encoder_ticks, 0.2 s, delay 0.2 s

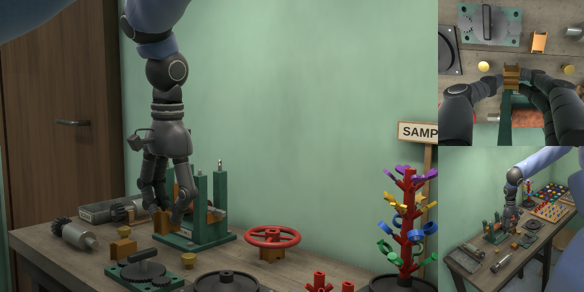R joints 127 28 -114 124 -66 23 83, 610 -60 913, 0 4 -100, -18 98 4, 21, tips 0 -22 175, 15 21 178, -15 21 177. Torso joints 500. Camera 226 -844 1172, 53 83 -15, 84 -54 -1
3490,2370,751,3455,1302,2310,2998,21,0,-22,175,15,21,178,-15,21,177,500

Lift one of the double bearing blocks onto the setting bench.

3461,2366,735,3462,1316,2269,3003,6,0,-1,166,15,2,170,-15,5,171,500
